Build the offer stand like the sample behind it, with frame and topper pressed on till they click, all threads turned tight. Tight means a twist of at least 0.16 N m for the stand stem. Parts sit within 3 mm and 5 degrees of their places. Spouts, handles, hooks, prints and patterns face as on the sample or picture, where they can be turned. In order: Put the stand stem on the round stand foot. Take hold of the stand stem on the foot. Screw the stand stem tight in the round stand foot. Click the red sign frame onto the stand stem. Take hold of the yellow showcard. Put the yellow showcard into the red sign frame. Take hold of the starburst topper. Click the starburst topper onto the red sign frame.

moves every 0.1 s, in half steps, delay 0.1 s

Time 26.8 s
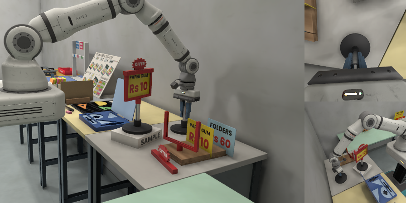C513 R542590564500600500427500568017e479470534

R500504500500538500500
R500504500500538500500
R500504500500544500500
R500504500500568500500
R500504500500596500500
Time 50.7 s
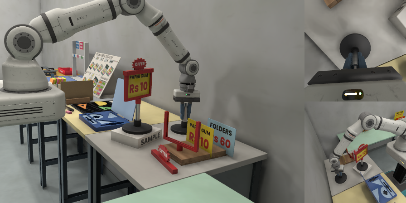C513 R543591564500600501400500497016e479471534

R499498498498614501500
R499498498498614501500
R499498498499614503500
R499498498499614503500
R497500499499614503500
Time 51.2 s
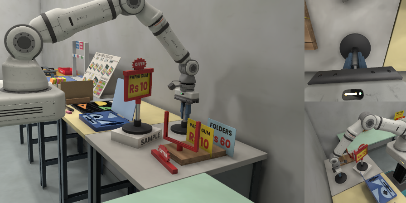C513 R543591564501600500447500585016e479471534

R498498501499614503500
R498500501499614503500
R498500501501614502500
R498500501501614502500
R498500501501614502500
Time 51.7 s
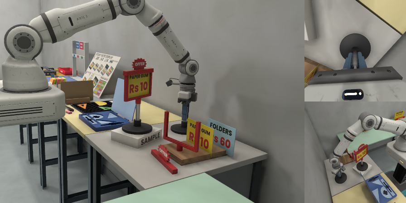C513 R543591564501600500546500589016e479471535

R498500501501614502500
R498500501501614502500
R498500501501614502500
R500500500500614500500
R500500500500614500500
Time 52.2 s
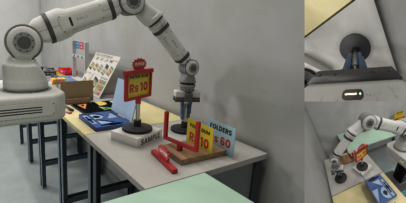C513 R543591564500600500600500505016e479471535

R500500500500614500500
R500500500500610500500
R500500500500576500500
R500500500500532500500
hold
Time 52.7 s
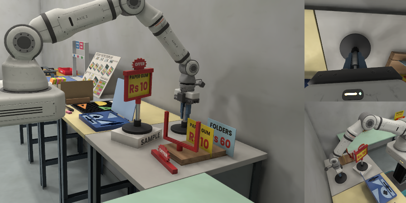C513 R542591564500600500563500422016e479471535

hold
R500498500500500500511
hold
hold
hold
R500500500500482500500
